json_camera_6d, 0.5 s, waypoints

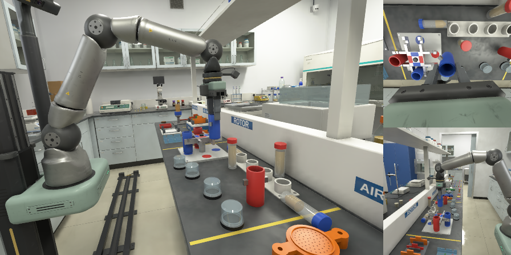R 82 -42 688, 6 98 20, 32 17 -93, 41. Camera 283, -5 -98 -20
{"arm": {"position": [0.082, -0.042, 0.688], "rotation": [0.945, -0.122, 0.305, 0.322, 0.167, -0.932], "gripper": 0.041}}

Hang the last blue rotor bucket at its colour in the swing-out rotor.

{"arm": {"position": [0.097, -0.073, 0.788], "rotation": [0.591, -0.194, 0.783, 0.805, 0.070, -0.590], "gripper": 0.035}}
